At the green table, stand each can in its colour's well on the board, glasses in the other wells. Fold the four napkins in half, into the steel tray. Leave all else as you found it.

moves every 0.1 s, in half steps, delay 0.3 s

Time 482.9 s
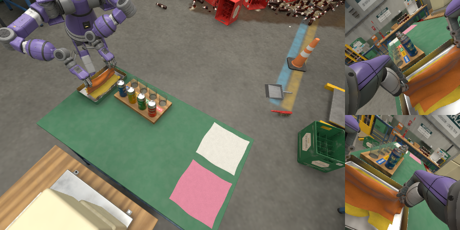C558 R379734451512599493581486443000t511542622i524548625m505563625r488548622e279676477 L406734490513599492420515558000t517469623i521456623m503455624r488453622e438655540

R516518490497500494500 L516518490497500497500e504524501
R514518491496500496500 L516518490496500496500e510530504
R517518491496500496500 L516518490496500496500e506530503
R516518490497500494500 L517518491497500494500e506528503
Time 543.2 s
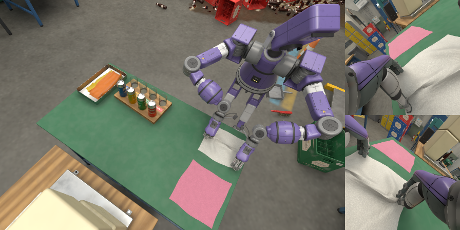C558 R573749370500600500446500416000t513534624i525545624m503549626r488547621e538681446 L609754338499600498554503584087t507511622i520409625m504409625r488400621e693678352

Lm500492499r500497500
Li500499500r500497500
Lm500496500r500497500
Li500499500r500497500
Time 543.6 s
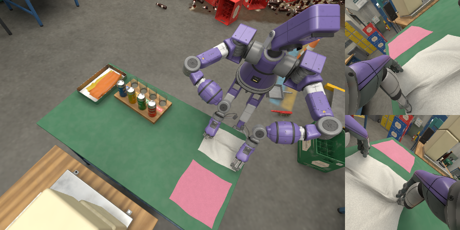C558 R573749370500600500446500416000t513534624i525545624m503549626r488547621e538681446 L609754338499600498554502584094t507512622i521407625m504399624r488396621e693678352

Li500499500m500498500r500497500
L501496501m500498500
L501488501i500499500
L500482500i500499500m500498501
L499482499500500500500i500499500m500498501
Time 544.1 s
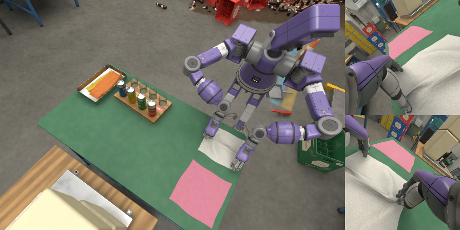C558 R573749370500600500446500416000t513534624i525545624m503549626r488547621e538681446 L609754338499600498554502584096t507511622i521406625m504394624r488391621e693678352

Li500499500
L500498500i500499500m500499500
Li500499500
Lt501493501i500503500m500504500r500504501
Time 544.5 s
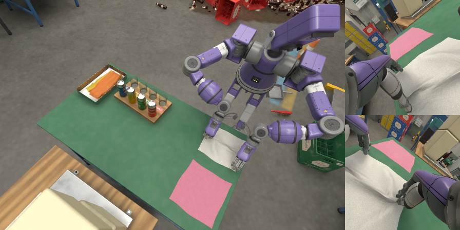C558 R573749370500600500446500416000t513534624i525545624m503549626r488547621e538681446 L609751338499600498554502584096t507511622i521405625m504391625r488391621e694677352

Li501509501m500510501r499509502
Lt502493501i502510501m499510501r498510502
Lt499491501i503506501m498509501r496510502
Lt497490500i502505501m498507501r497510502
Lt497491500i500505501m499507501r498510501
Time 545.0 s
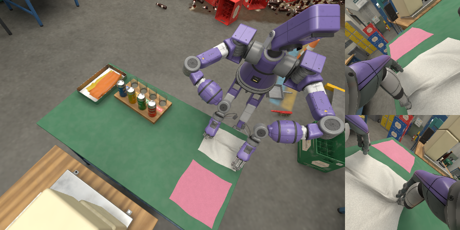C558 R573749370500600500446500416000t513534624i525545624m503549626r488547621e538681446 L609751338499600498554502584087t508505623i521410626m504397625r487397622e694676352

Lt502492500i500505501m500506502r500510501
Lt505495500i499506500m501506501r501509500
Li499507500m501507501r501509500
Li499507500m500507500r501509500
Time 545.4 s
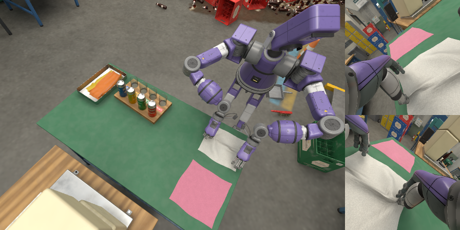C558 R573749370500600500446500416000t513534624i525545624m503549626r488547621e538681446 L609751338499600498554502584068t506494624i523417627m502406627r484409624e694676352

Li500506500m500507500r501509499
Li500506500m500507500r501509499
Li500506499m500506500r501508499
Li499506499m500506500r501507500
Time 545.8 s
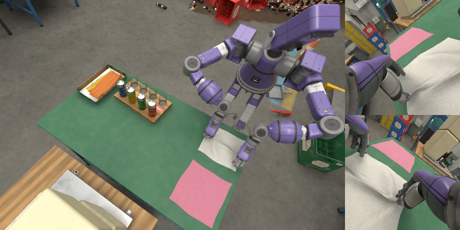C558 R573749370500600500446500416000t513534624i525545624m503549626r488547621e538681446 L609751338499600498554502584055t511490624i522425628m503414628r485420624e694676352

L501500504i499506499m500506500r501507500
L504498510i500505500m501506500r501507499
L507498516i500505500m501506500r501507499
L510498518i500505500m501506500r501507499
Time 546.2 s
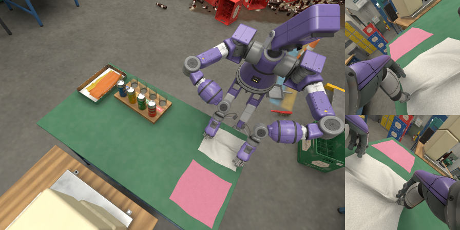C558 R573749370500600500446500416000t513534624i525545624m503549626r488547621e538681446 L609751338499600498554502584048t511490624i522432627m503422628r486430624e694676352

L510504518i499506499m500507499r501506499
L509512514i499505499m500507499r500505499
L506514508m500507499
L501512504m500506499
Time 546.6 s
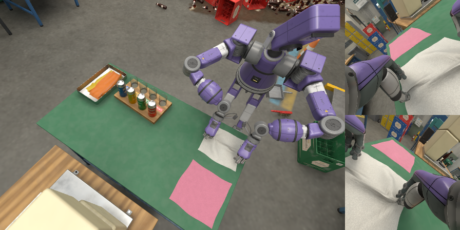C558 R573749370500600500446500416000t513534624i525545624m503549626r488547621e538681446 L611750341499600498554502584041t511490624i522439627m504430628r487439622e696677352

Lm500507499
Lm500506499
hold
hold
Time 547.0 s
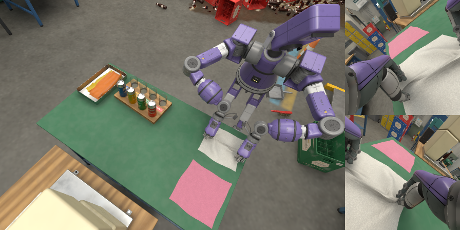C558 R573749370500600500446500416000t513534624i525545624m503549626r488547621e538681446 L612753343499600498554502584035t511490624i521443626m504438627r487443622e696678352

hold
L500502500
L500504500
L500506500
L500506500
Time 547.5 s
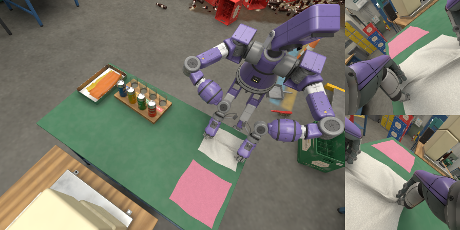C558 R573749370500600500446500416000t513534624i525545624m503549626r488547621e538681446 L612753343499600498554502584032t511490624i521443626m504443626r487443622e696679352

L500506500
hold
Lt501498501
Lt502496501
Lt503494501
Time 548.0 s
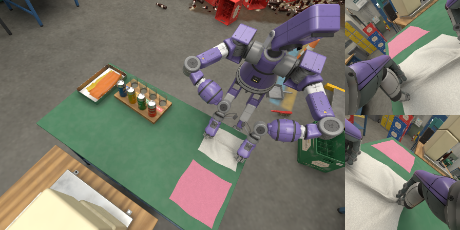C558 R573749370500600500446500416000t513534624i525545624m503549626r488547621e538681446 L612754343499600498554502584032t511490624i521443625m504444625r487443622e696679352

Lt504495501
Lt504496501
Lt504498501
Lt504501501
L500506500500500500500t504504500
L500506500501500499500t504508500
Lt504511499
L501504501t504512498
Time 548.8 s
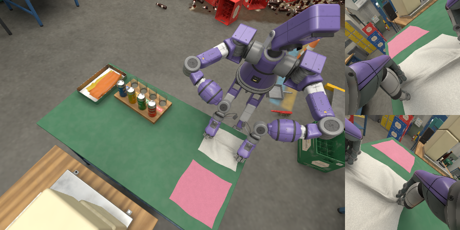C558 R573749370500600500446500416000t513534624i525545624m503549626r488547621e538681446 L612753343499600498554502584032t512490625i521443626m504443626r487443622e696679352

Lt500503499
Lt497494499
Lt496491500
L501506501t498493500
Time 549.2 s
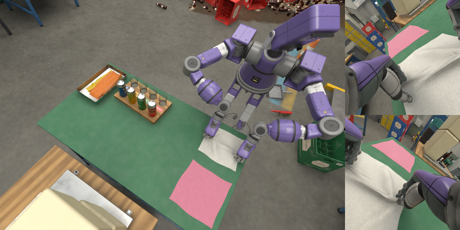C558 R573749370500600500446500416000t513534624i525545624m503549626r488547621e538681446 L612754343500600499554501584039t515498625i521443625m504444625r487443622e696679352

L500500500t499497500
hold
hold
hold
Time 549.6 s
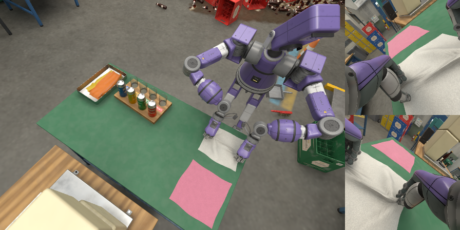C558 R573749370500600500446500416000t513534624i525545624m503549626r488547621e538681446 L612754343500600499554501584033t512492624i521443625m504443625r487443622e696679352

hold
hold
L500502500
L500504500
L500506500
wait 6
L500506500500500500500
hold
L501506501
L501506501500500500500
hold
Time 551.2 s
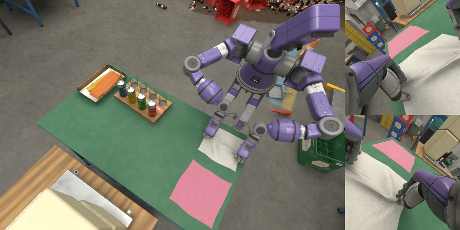C558 R573749370500600500446500416000t513534624i525545624m503549626r488547621e538681446 L612754343499600498554502584032t512491624i521444625m504444625r487443622e696679352

hold
Lt501488501
hold
hold
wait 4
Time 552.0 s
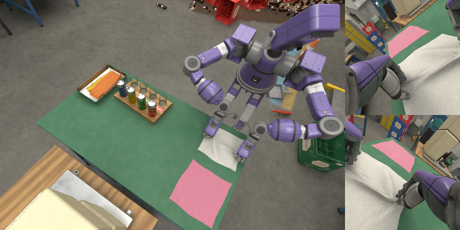C558 R573749370500600500446500416000t513534624i525545624m503549626r488547621e538681446 L612754343500600499554501584030t511488625i521443626m504443626r487443622e696679352

hold
hold
hold
L500504497
hold
L500502497
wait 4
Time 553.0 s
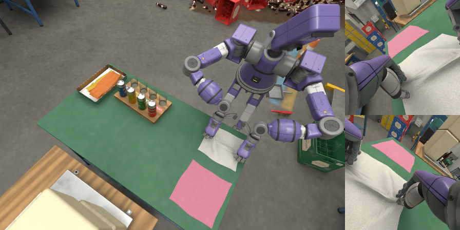C558 R573749370500600500446500416000t513534624i525545624m503549626r488547621e538681446 L612753343500600499554501584027t512485625i521443626m504443626r487443622e696679352

L500504497
hold
hold
hold
Lt503484499
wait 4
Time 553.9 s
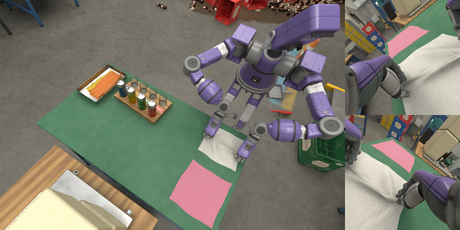C558 R573749370500600500446500416000t513534624i525545624m503549626r488547621e538681446 L612753343500600499554501584024t512482625i521443626m504443626r487443622e696679352

hold
hold
hold
hold
hold
